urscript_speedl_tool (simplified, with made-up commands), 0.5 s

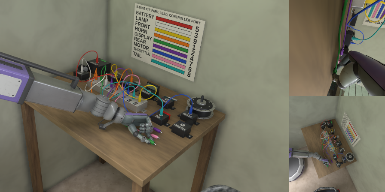R 78 652 849, 62 50 -61, 70 1 72, 0, tips 15 39 120, 17 60 122, 7 32 73, -8 28 67, -17 31 58. Base. Camera 663, 4 48 88, 100 -9 0

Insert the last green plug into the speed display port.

speedl(in_tool([-0.110, 0.043, -0.116, 0.07, 0.38, 0.27]), a=5)
rq_move(255)
set_thumb([-0.002, -0.022, 0.014])
set_index([-0.007, 0.028, 0.013])
set_middle([0.000, 0.000, -0.005])
set_ring([0.000, 0.000, -0.005])
set_little([0.001, 0.000, -0.003])
set_base([0.000, 0.000, 0.000])
